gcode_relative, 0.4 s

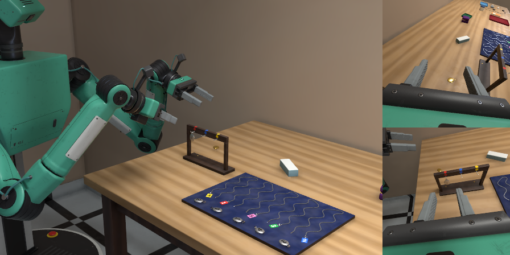R 646 26 966, 26 81 -53, 96 -30 1, 39. L 617 308 950, 93 -2 -38, -2 -100 1, 72. Camera 1348 -1062 1366, -47 82 -31, 87 49 -1

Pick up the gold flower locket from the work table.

T1 G91 G1 X-0.1 Y-0.5 Z0.3 A0.0 B0.0 C0.0 S39.5
T2 G91 G1 X19.2 Y-33.2 Z-2.0 A-0.3 B8.8 C14.4 S59.9
